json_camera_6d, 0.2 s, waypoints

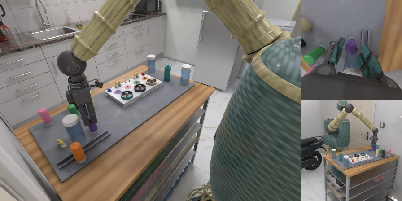R -253 64 665, 1 80 60, 40 54 -74, 49. Base. Camera 546, -2 -80 -60
{"arm": {"position": [-0.253, 0.064, 0.665], "rotation": [0.916, -0.250, 0.313, 0.400, 0.544, -0.738], "gripper": 0.049}, "base": [0.000, 0.000, 0.000]}

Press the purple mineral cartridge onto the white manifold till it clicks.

{"arm": {"position": [-0.253, 0.080, 0.678], "rotation": [0.916, -0.249, 0.314, 0.400, 0.545, -0.737], "gripper": 0.049}, "base": [0.000, 0.000, 0.000]}
